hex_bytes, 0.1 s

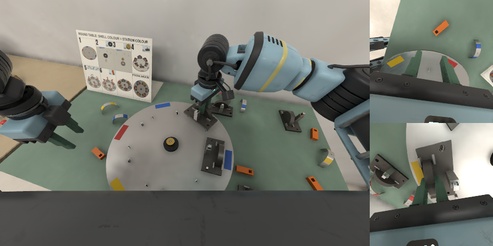R 74 359 327, 1 100 0, -71 1 -70, 16. L -314 304 171, -1 100 1, -4 -1 100, 40. Base. Head 0 54. Camera 1313, 0 81 59, 100 0 0

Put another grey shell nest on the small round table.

7FA80481D7F880A801FFF800800800800800800A24800800800800800
